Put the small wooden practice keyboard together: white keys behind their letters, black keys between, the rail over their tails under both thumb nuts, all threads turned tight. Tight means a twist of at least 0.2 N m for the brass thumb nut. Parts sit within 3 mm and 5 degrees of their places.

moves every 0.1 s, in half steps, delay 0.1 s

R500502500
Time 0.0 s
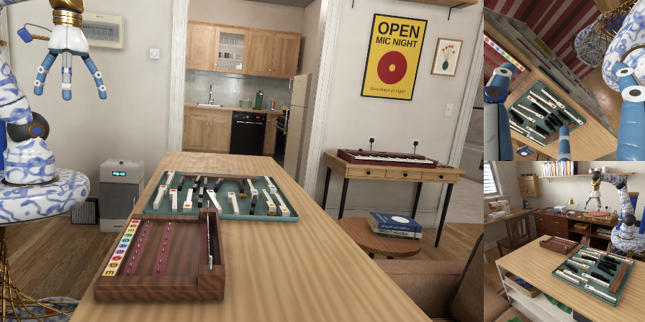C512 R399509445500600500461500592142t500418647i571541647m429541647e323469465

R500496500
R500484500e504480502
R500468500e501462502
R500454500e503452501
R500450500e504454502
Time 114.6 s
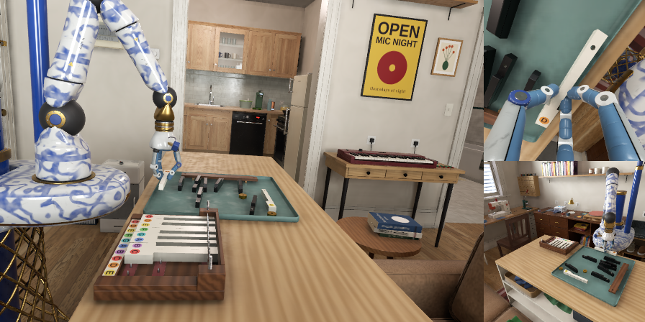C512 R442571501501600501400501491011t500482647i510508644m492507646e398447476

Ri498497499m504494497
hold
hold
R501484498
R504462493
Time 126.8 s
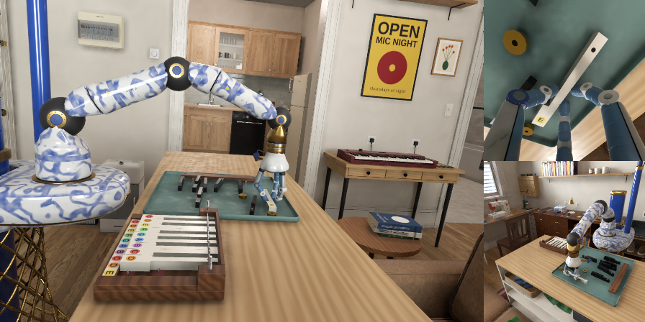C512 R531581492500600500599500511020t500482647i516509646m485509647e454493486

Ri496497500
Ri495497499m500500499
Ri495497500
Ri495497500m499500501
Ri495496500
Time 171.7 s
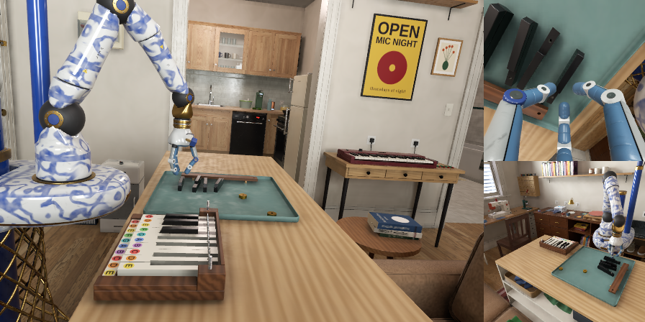C512 R452571520500600500400500491029t500478647i520511646m481511647e413453478

hold
R502510489
R503516479
R503512481498502499500
hold
R498514499500500500500
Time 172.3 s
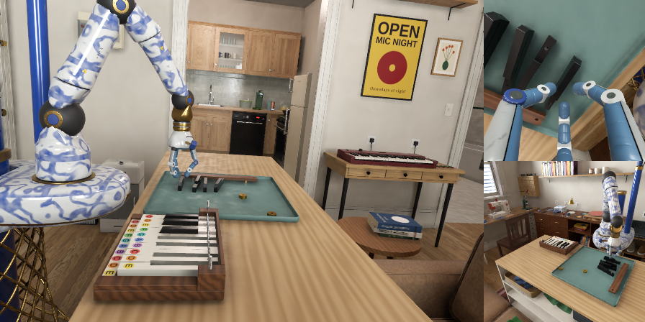C512 R453573517500600500400500491029t500478647i520511646m481511647e413453477

R500526500
R500526500
R500520500
hold
hold
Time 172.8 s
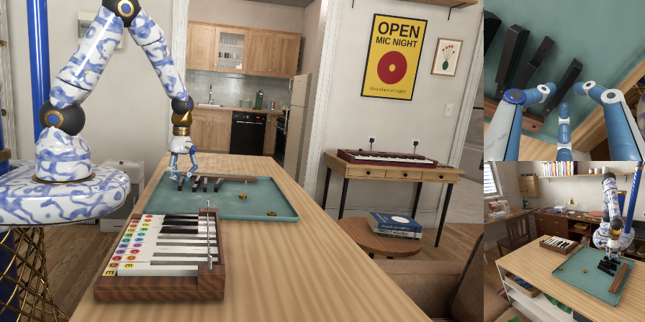C512 R453578517500600500400500491029t500478647i520511646m481511647e417454478

hold
Rt500506500i496498500m504498500
hold
Rt500506500i496498500m504498500
Rt500506500i496498500m505498500
Rt500501500i496497500m505497500
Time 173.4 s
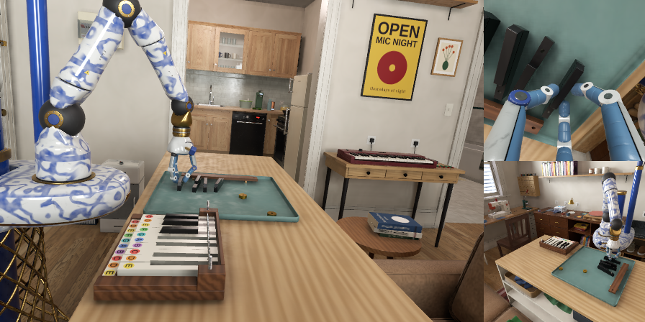C512 R453578516500600500400500491021t500483647i516510647m484509647e417454478

Ri496497500m500499500
Ri495496499
Ri495496499
Rt500501499i495496499
Ri497498500
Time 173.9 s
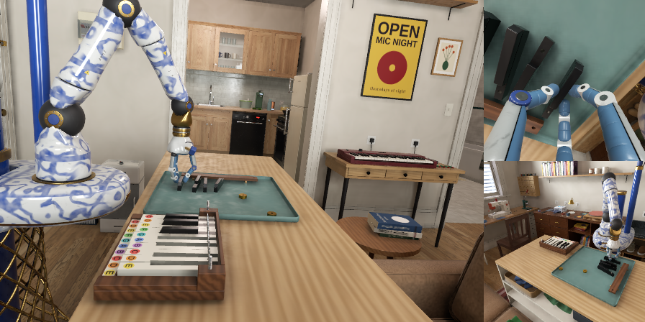C512 R453578517500600500400500491017t500482648i512508647m485509647e417454478

Rt500506498i496497498m505497498
Rt500509496i494495495m508495496
R500500500
R500494500t500508497m505496498
R500484500i496494497m503496498
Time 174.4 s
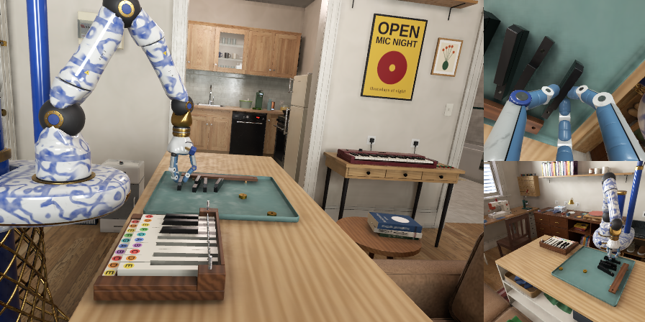C512 R453578517500600500400500491012t500484647i509507646m489508645e416454478

R500474500m502496499
R500466500
R500460500i495495498m504496498
R500468500
R500486500
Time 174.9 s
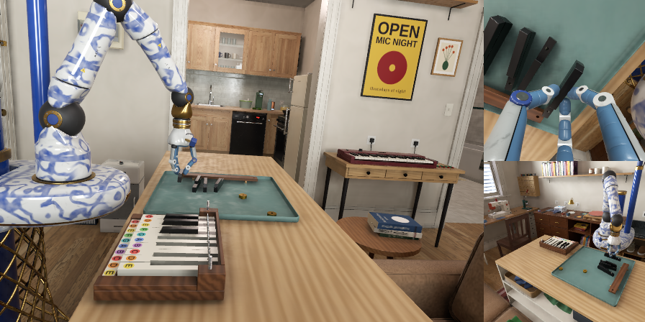C512 R453570517500600500400500491011t500484647i509507646m489508646e410451476

hold
hold
R500502500
R501492498
R501476496
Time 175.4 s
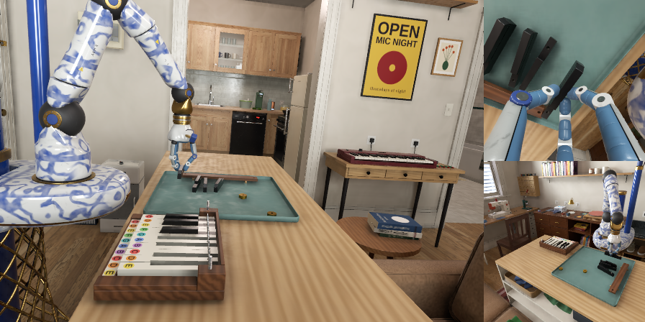C512 R453568517500600500400500491011t500484647i508508646m490507645e409451476

R505462476500502500500
R511454444499504502500t500507497i496494497
R519462414497514500500
R523482391497530500500
R525498379497544500500
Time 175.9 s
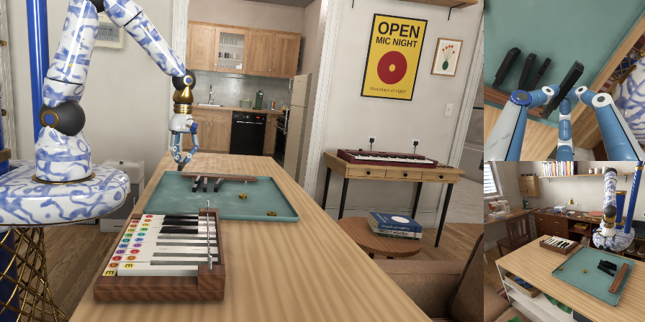C512 R456558503500600500400500499011t500484647i508507646m490507645e399448473

R526502375497554500500
R526502375496560499500
R525504376496562499500
R525504373494562498500i497493496m502496498
R526504375494562498500
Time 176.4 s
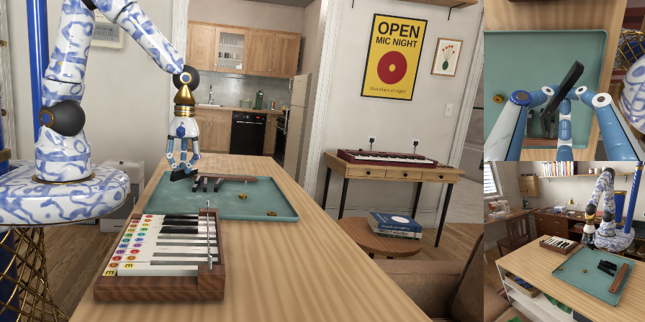C512 R463557470500600498412501548011t500484647i508507646m490507645e398447467

R528502373494564498500
R528502373494564498500i496495498m503497498
R526502375494562498500
R526504375494562498500
R528504373494560495500
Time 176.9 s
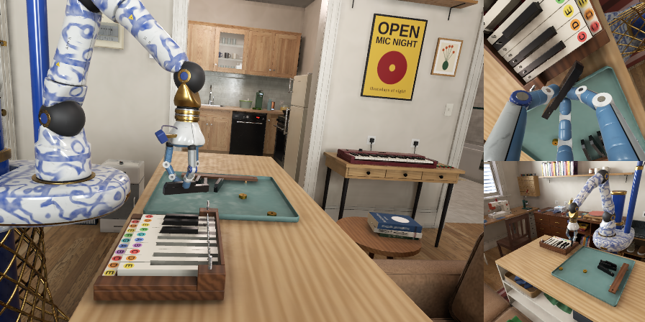C512 R469557441499600495447504584011t500484647i508507646m490507645e404450459

R529504372494554495500
R524508381495542496500
R522518395497526497500
R517528419496512499500
R511536454
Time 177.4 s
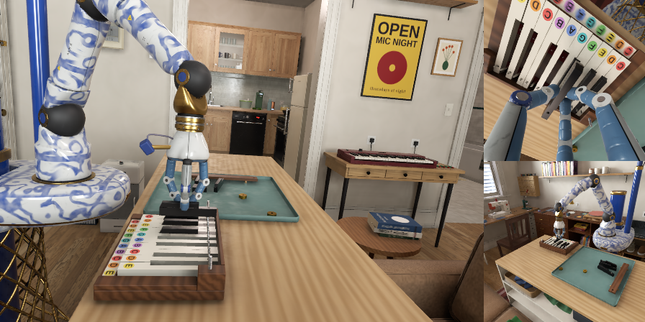C512 R476559407499600493487507599010t500484647i508507646m490507645e415456448

R506530481
R502518494498500499500
hold
hold
hold
R502504501497502500500
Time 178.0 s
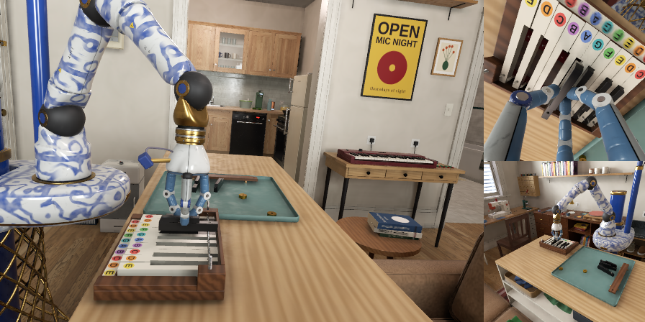C512 R478564403500600492487508599010t500484647i508507646m490507645e419460444

R500508503
R500510503497502500500
R500510500
R500510500
R500512500
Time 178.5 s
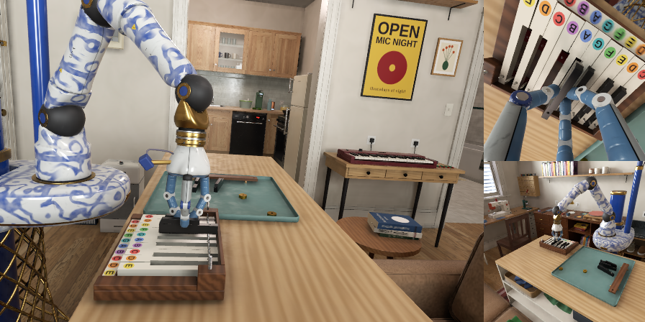C512 R478565403499599490489510599010t500484647i508507646m490507645e419460444

R500512500
R500514500
R500514500
R500514500
R499516502501500498500
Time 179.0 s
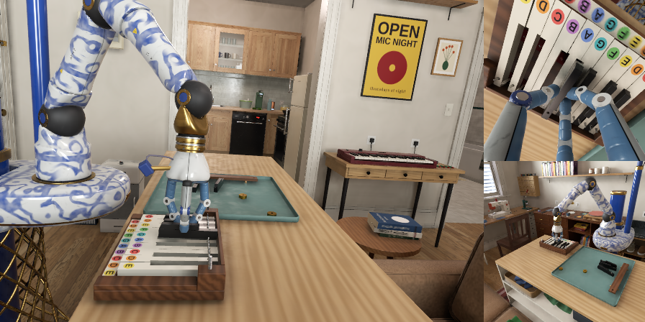C512 R478568403499599490489510599010t500484647i508507646m490507645e421461444

R499516502501500496500
R497520500501500496500
R498522499501500496500
R498518499
R498512499501500498500
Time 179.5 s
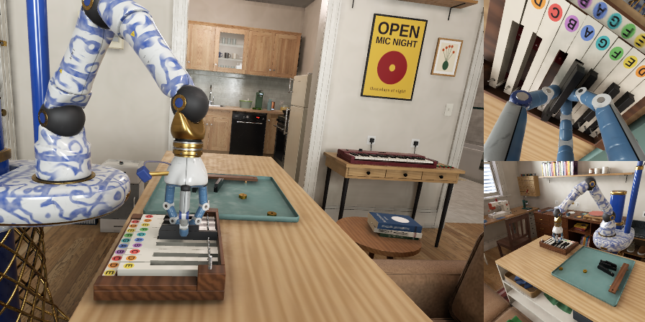C512 R477571403502599490489510599009t500484647i506508645m492508645e420461443

hold
hold
hold
R500496500
R500488500
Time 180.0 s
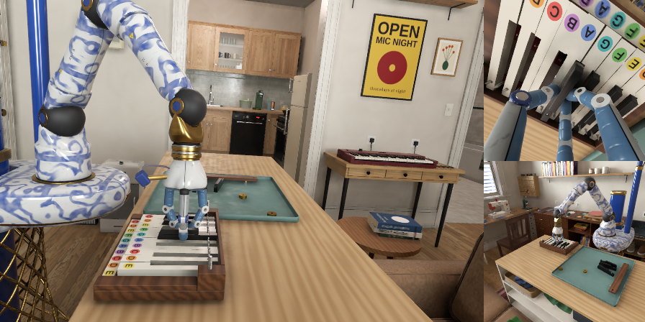C512 R477572403503600491489510599009t500483647i506507645m492507644e420461442

R500484500
R500484500
R500484500
R500484500
R500484500
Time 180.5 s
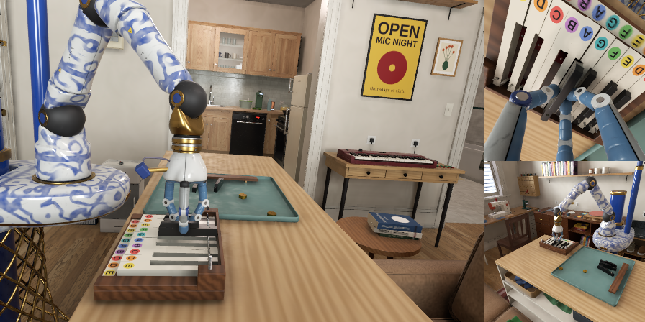C512 R477569403503600491489510599009t500483647i506507645m492507644e419460444

R501486498
R500492500
R500498500
hold
hold
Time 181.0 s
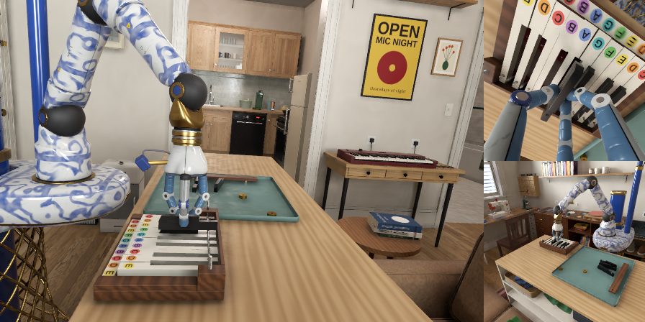C512 R477565403503600491489510599009t500483647i506507645m492507644e417459444

R501506498507500504500t500508496i499496498m501498499
R503510497515502507500
R503512497
R501512498503500503500
R499510502
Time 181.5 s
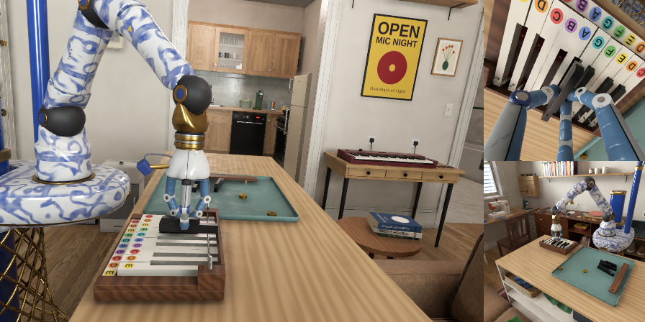C512 R478566403499600497490503599009t500484647i506507645m492508644e419461441

R500512500
R500514500
R500514500
R500514500
R500516500501500498500
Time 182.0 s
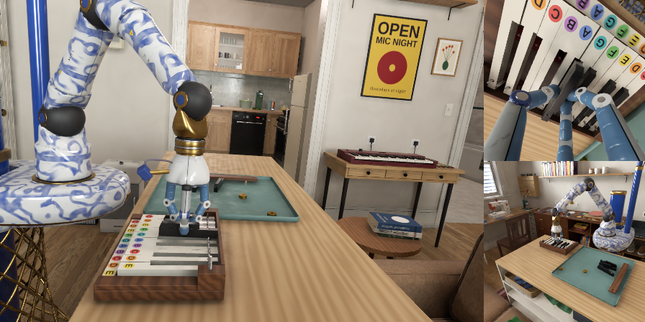C512 R478569403499600497489503599009t500484647i506508645m492508644e421462440

R497518500501500496500
R497516500501500493500
R497510500
R498504499500500497500
R500502500
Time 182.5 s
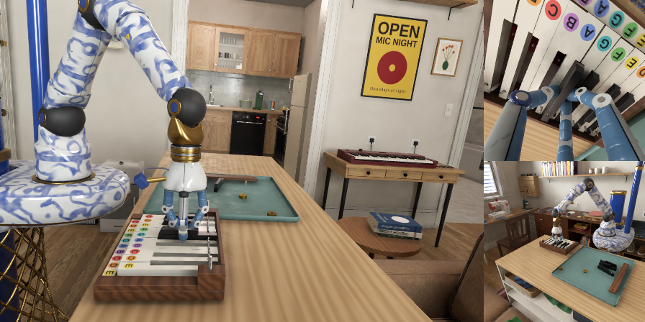C512 R477572403503600498489502599009t500484647i506508645m492508644e420463439

hold
hold
hold
Rt500504499i499498500m500498500
Rt500499500i499500500m501500500
Ri501500500m499500500
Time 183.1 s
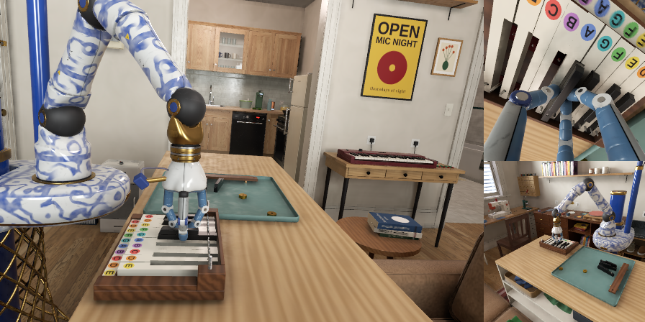C512 R477572403503600498489503599009t500484647i506508645m492508644e420462439

Rt500499500i502501500m498501500
Rt500499500i503501500m497501500
Rt500498499i504502500m497502500
Rt500497499i504502500m496502500
Rt500498499m497502500
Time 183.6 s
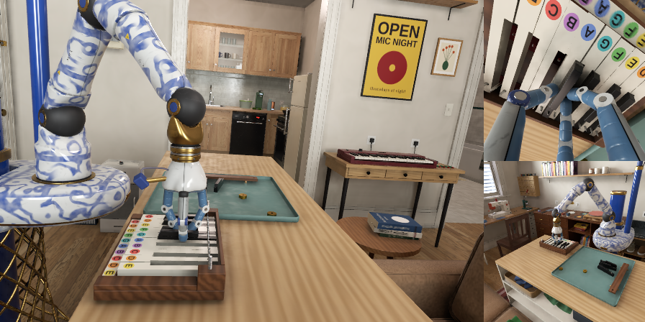C512 R477572403503600498489503599014t500481647i508508645m490509644e420462439

Ri503502500
hold
Rt500501501i502502501
hold
Rm499502501
hold
Ri501502501
hold
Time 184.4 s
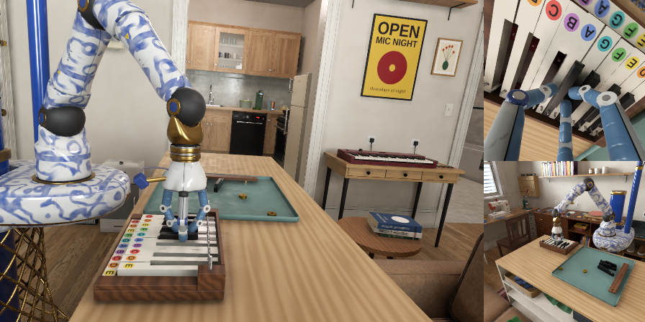C512 R477572403503600498489502599018t500480647i511510645m487510644e420462439

R499496502t500497499i508505502m495503502
R499480502i510505503m492504503
R500462506i511504503m490503503
R502448510i508502502m494501502
R504446532500504500500i501499500m499499500
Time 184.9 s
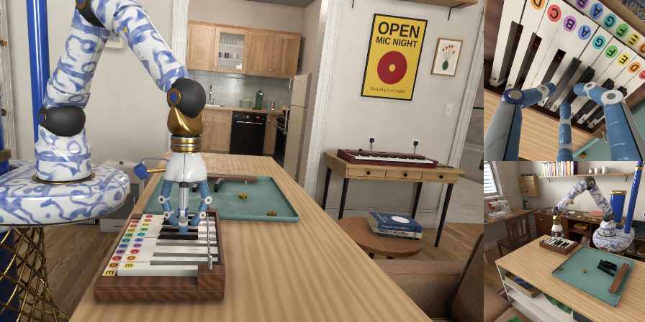C512 R477566404503600498489503599032t500477646i521514647m479513647e418461441

R508454565502510501500t500501500i498498499m502498499
R511470594502522501500i497498499
R511488613503538500500
R513498622503552500500
R512502627503564500500
